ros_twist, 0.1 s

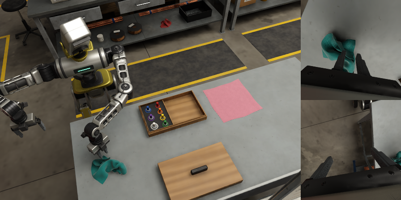R 390 -340 212, 0 0 -100, 0 100 0, 110. L 567 -20 68, 15 0 -99, -55 83 -8, 30. Base. Camera 1214 143 1238, -61 13 -78, 30 95 -8

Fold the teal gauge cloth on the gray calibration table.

right_twist: {linear: {x: 0.000, y: 0.000, z: 0.000}, angular: {x: 0.00, y: 0.00, z: 0.00}}
right_gripper: {position: 0.110}
left_twist: {linear: {x: 0.008, y: 0.013, z: 0.005}, angular: {x: -0.08, y: 0.02, z: 0.67}}
left_gripper: {position: 0.030}
cmd_vel: {linear: {x: 0.000, y: 0.000}, angular: {z: 0.00}}
